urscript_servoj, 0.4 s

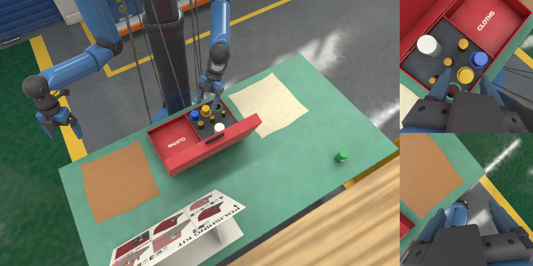R joints 36 -10 121 5 -101 -26, 354 -390 980, 20 -3 -98, -15 -99 0, 94. L joints -8 -46 124 16 -55 -36, 229 147 904, 37 -27 -89, -60 -80 0, 62. Torso joints 821. Base. Camera 882 91 1843, -48 1 -88, 9 100 -4
servoj([0.6285, -0.1707, 2.1053, 0.0936, -1.7553, -0.4532]) # right
rq_move(0) # right
servoj([-0.1323, -0.8041, 2.1613, 0.2731, -0.9516, -0.6209]) # left
rq_move(86) # left
set_torso([0.821])
set_base([0.000, 0.000, 0.0000])

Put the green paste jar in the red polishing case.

servoj([0.6265, -0.1697, 2.1041, 0.0928, -1.7554, -0.4515]) # right
servoj([0.0489, -0.6664, 2.2545, 0.1664, -1.3889, -0.6676]) # left
set_base([0.000, 0.000, -0.0002])
